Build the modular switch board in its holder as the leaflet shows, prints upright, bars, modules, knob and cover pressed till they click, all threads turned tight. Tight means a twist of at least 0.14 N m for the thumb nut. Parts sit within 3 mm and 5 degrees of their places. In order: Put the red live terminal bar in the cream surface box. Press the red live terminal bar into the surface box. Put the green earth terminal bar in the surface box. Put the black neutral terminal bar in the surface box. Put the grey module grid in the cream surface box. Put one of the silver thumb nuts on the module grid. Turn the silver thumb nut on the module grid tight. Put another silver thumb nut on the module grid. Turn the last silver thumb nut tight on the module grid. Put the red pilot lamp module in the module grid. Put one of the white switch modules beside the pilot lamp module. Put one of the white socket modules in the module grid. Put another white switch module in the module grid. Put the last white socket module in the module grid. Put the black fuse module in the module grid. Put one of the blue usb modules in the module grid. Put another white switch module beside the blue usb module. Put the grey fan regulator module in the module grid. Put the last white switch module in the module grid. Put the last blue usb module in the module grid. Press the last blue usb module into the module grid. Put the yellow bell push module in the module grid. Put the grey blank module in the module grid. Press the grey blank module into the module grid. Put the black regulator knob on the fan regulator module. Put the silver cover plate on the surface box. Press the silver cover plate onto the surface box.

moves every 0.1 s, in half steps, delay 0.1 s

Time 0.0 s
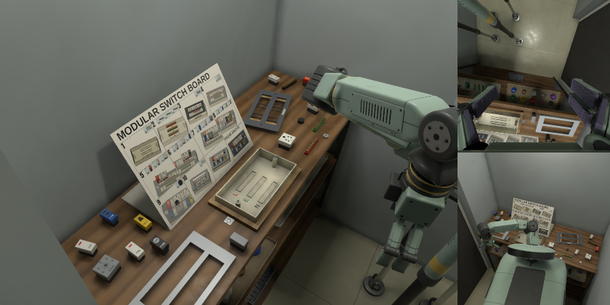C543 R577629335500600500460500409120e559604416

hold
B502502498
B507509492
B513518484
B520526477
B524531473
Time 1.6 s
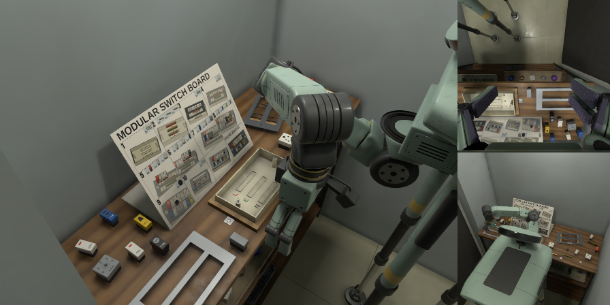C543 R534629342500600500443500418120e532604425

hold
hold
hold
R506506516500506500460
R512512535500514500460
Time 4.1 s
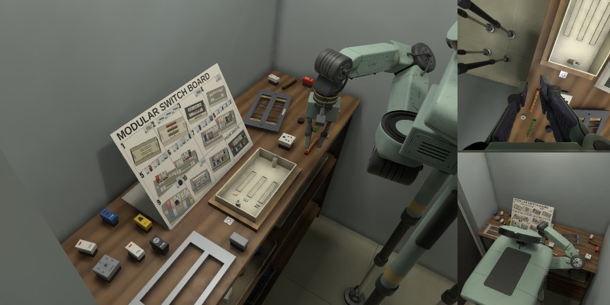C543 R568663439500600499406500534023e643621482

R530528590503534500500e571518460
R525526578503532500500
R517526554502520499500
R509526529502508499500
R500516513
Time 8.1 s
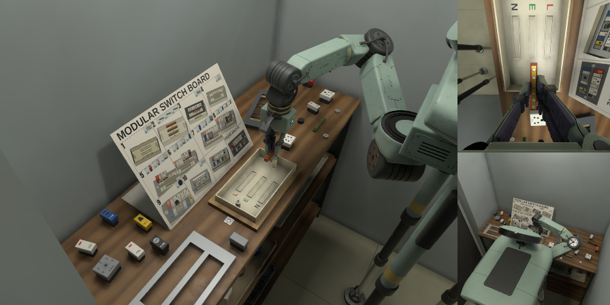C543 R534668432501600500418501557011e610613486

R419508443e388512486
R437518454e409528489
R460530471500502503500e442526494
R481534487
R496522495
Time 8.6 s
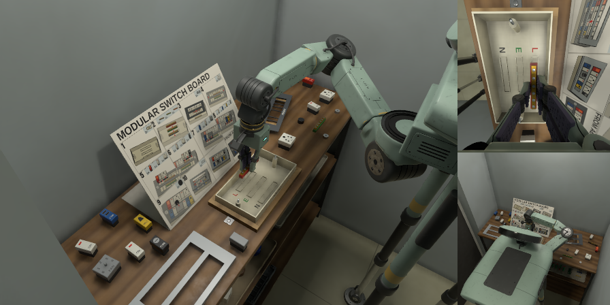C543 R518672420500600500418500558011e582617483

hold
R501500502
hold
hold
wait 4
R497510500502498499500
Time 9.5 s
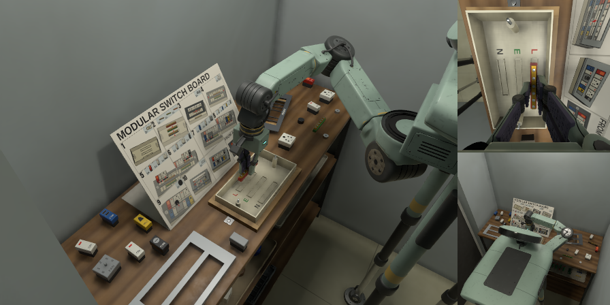C543 R517674420499600500418500558011e582618483

R496522501
R496536501500498497500
R497544500
R499540498500500500500
R500530500
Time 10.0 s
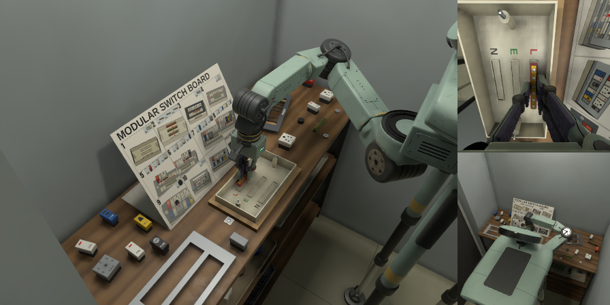C543 R517682420501600500418501557011e579621484

R501526502
R500524500
R500526500
hold
hold
R500514500500500497510
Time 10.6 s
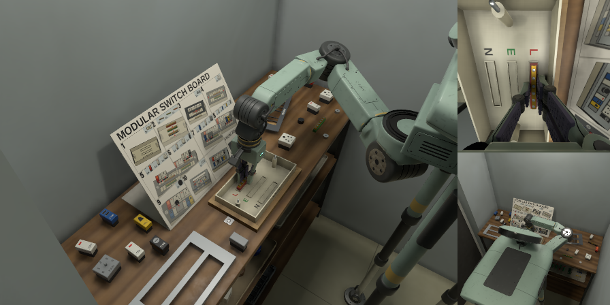C543 R517684420500600500418500557011e580622484

R500502500500500497509
R500492500500500500500
R501484502
R501476502
R498478501
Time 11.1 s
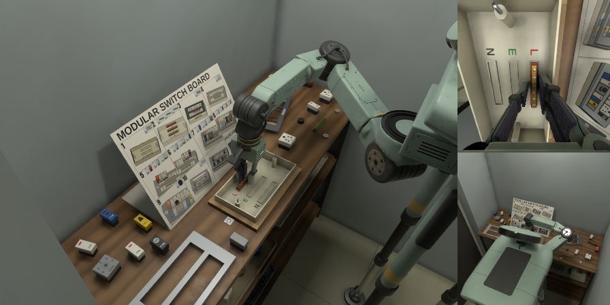C543 R517683420501600500418500557020e580622484

R498486501498500501500
hold
hold
hold
R500500500502500499486
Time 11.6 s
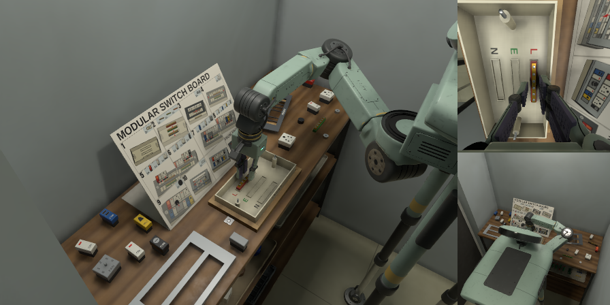C543 R517680420500600500418500557020e581620484

hold
hold
hold
hold
hold
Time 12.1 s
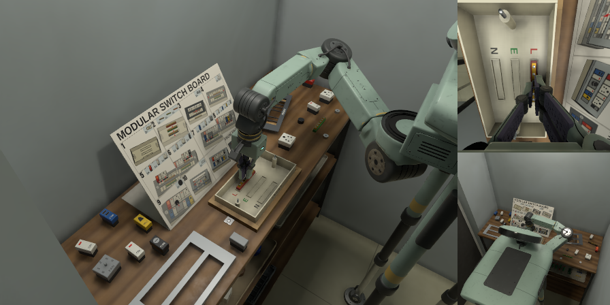C543 R517680420500600500418500557003e581620484

R500506500
R500514500
R499520498
R500522497
R502524499
hold
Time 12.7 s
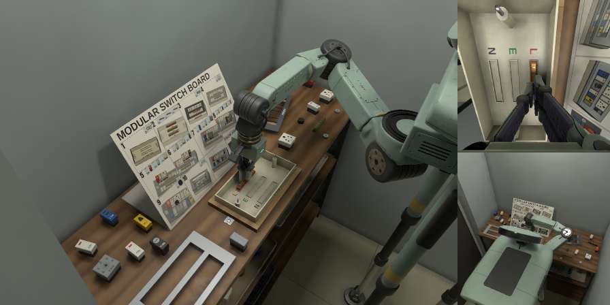C543 R517682420500600501418500557000e580621484

R500520500499500498497
hold
hold
R502520499
hold
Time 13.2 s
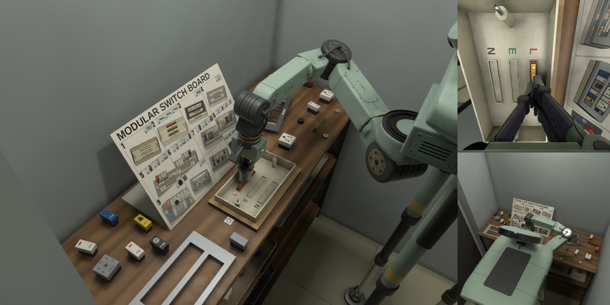C543 R517682420500600500418500557000e581621484

hold
R502508499500500500505
R502496499
R500480500
R501462502
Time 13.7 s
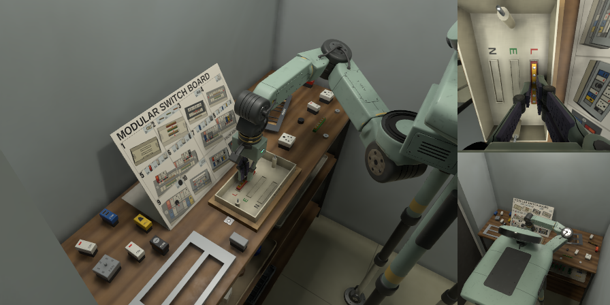C543 R517680420500600500418500557011e581620484

R513442512
R528434529499500498511
R549454550
R567480569
R576496577
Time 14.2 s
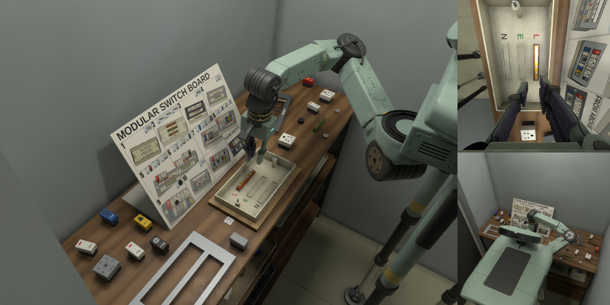C543 R527668430500600500418500557022e597618487

R576500577
R576500577502502499500
R577502574e621504491
R578502575e623502481
R575500575e617498471
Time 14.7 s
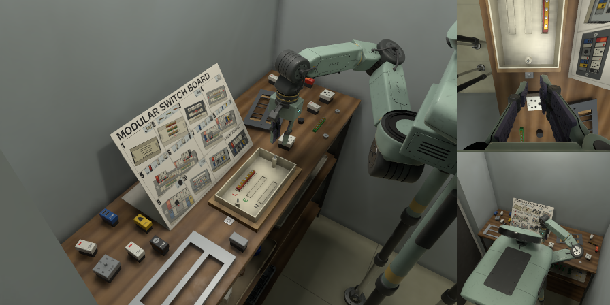C543 R547668451499600500418499558022e629623487

R575500578e612496462
R575500575e602504460
R575500575e596496452
R575500575e585500451
R575500575e578494446
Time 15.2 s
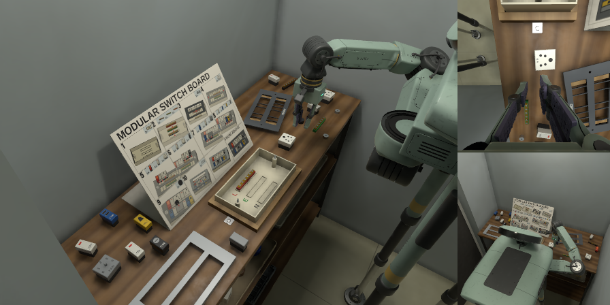C543 R568667472500600500418500558022e657623475

R575502575e569492446
R571502573e556500455
R565504566
R543514544
R524522524
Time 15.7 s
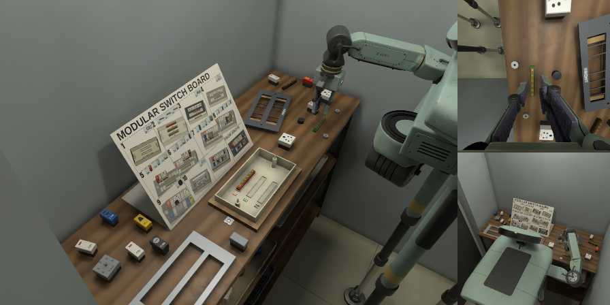C543 R586669489499600500418500558022e671625464

R508516509502502499500
R503508503
hold
hold
R499514498
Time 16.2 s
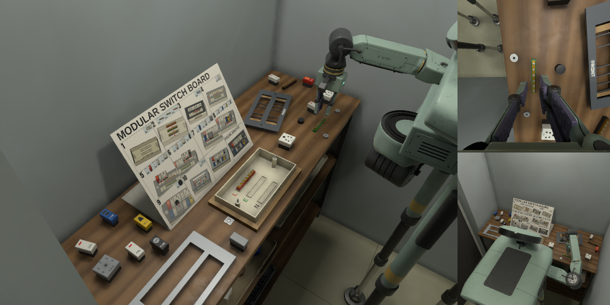C543 R587671490500600500419500558022e672626464

R500532500
R500546500
R500552500500498500500
R498546501
R498534501
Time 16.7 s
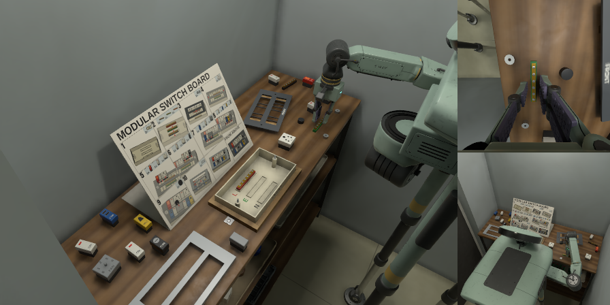C543 R587682490500600500418500558022e672632465

R500520500
hold
hold
R499500498500500500478
hold
R500500500
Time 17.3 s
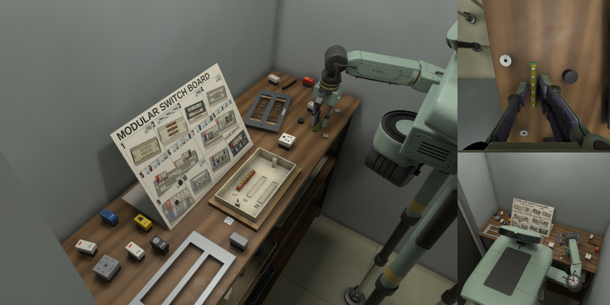C543 R586685490500600500418500558020e673633465

hold
hold
hold
hold
hold
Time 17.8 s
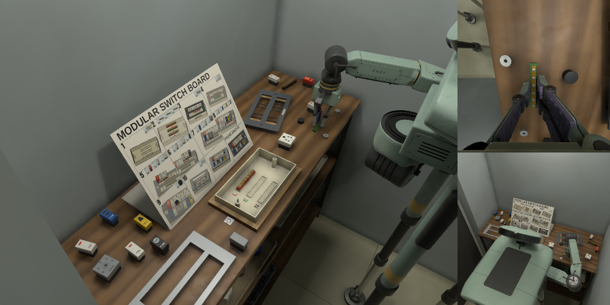C543 R586685490500600500418500558011e673633465

R500480500
R499460498
R493434492
R483420480
R462432453
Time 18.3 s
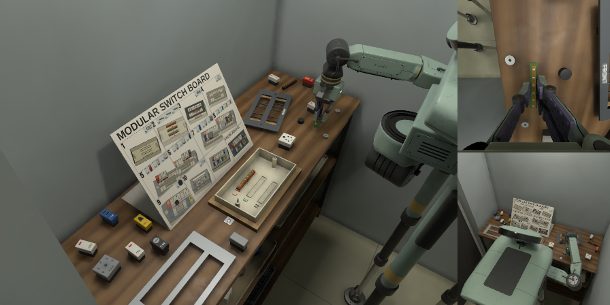C543 R585674489500600500418500558011e671627465

R443464430
R432486418
R427496412
R430500412e437460531
R429500411e427456529
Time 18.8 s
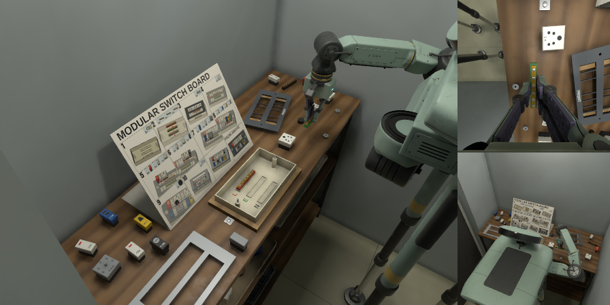C543 R569667469501600501418500558011e657616473

R427500412e413478540
R426502411e399496548
R427502412e387504547
R427500412e379502538
R426500411e370502530
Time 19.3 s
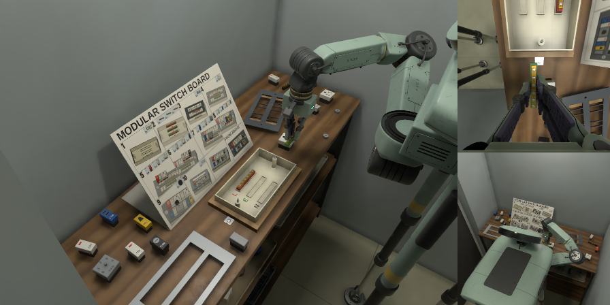C543 R550667446501600501418500558011e628612483

R429500414e368504518
R429500411e360510509
R430502415e365510497
R436508423e386498484
R447516435498498501500e403510483
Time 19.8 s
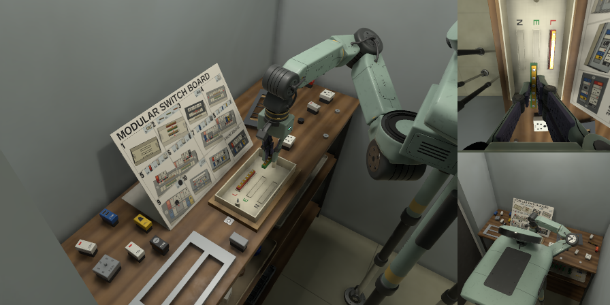C543 R532667424501600501418500558011e598613485

R465528459e429536495
R484536482e464538504
R496524495e490518503
Re500502500
hold
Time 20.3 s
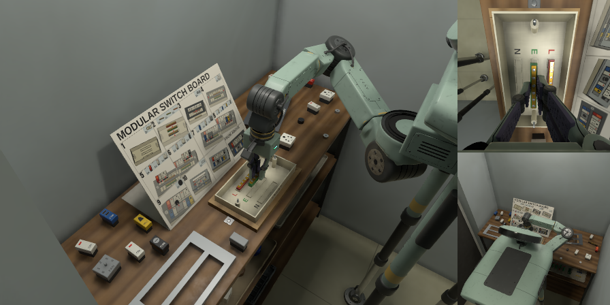C543 R524673414501600500418500557011e582618483

hold
hold
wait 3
R499510498
R497522497
R499536498
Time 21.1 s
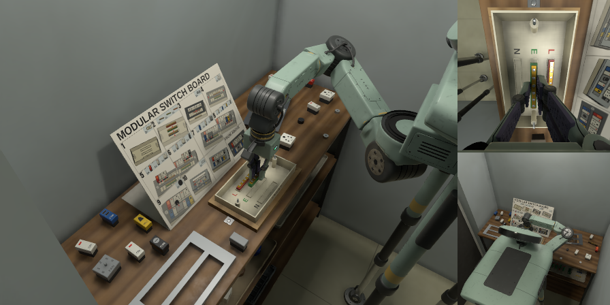C543 R524675414500600500418500557011e582618484

R497542500
R500538500
R500528500
R500522500
R500522500
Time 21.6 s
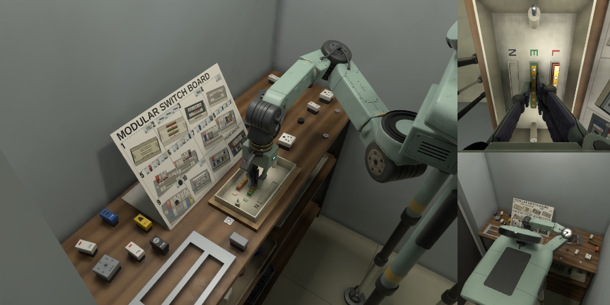C543 R524684414500600500418500557011e581622484

R500522500500500500500
hold
hold
R499510498500500500510
R499502498500500500509
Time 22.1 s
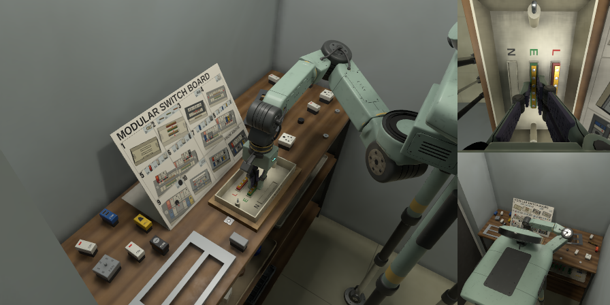C543 R524684414500600501418500557011e581622484

R500498500
R500492500
R500478500
R500462503
R504440517
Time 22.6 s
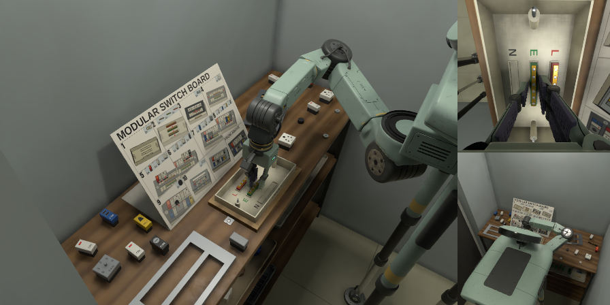C543 R524680414500600501418499557020e582620484

R513428536
R520448567499502498500
R529476592499504498500
R533492606500506500500e595534524
R532498605
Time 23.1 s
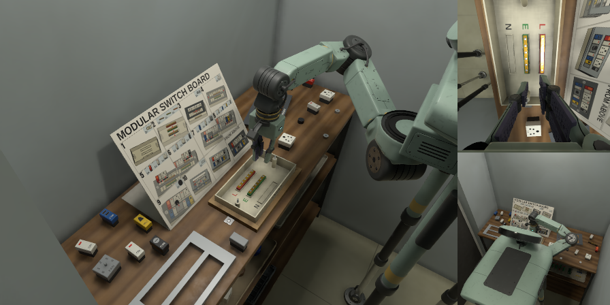C543 R529668431500600500419500559020e596619487

R532500607502504499500e593512507
R532502605502504499500e591490496
R533502606502504499500e584498494
R533500609500504500500
R532500607500504500500e566500488
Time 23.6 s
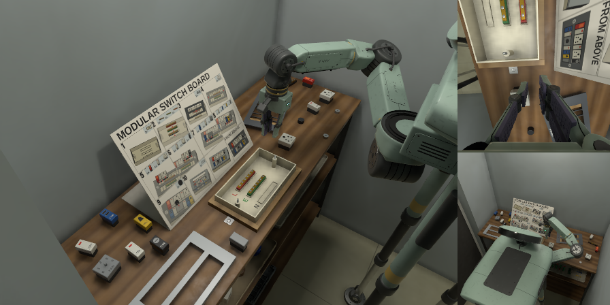C543 R538668459500600500421500562020e620623489

R533500606502504499500e561482482
R533500606502504499500e548490485
R532500607503504500500
R532500607503504500500
R533500606502504499500
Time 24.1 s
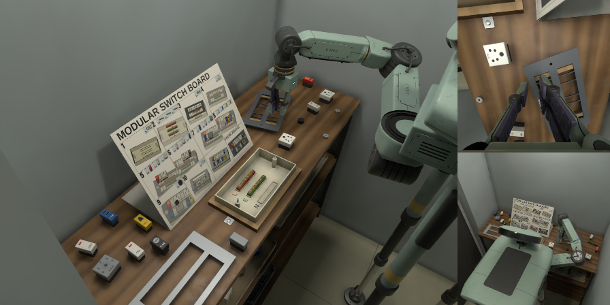C543 R548668491500600500424500565020e636624485

R532502602500504500500e515492493
R531502603501504502500e511480491
R531500603503504500500e502488496
R530500606503504500500e494500502
R530500606503504500500
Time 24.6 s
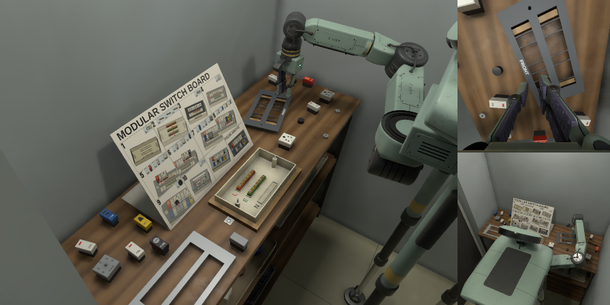C543 R556668517500600499426500567020e639622484

R532500607502504499500
R530500606502504499500
R529500604503504500500
R529500601503504500500
R527502596
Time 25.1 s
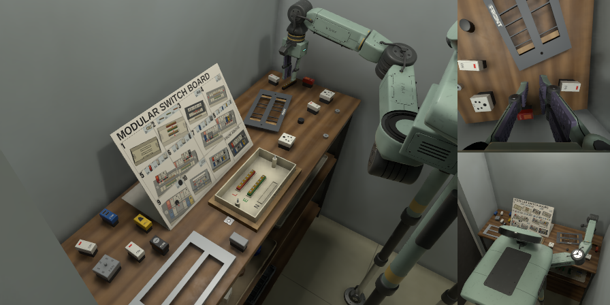C543 R566668548500600499429501570020e630624487

R516510568503502500500
R509518538
R503514516
hold
hold
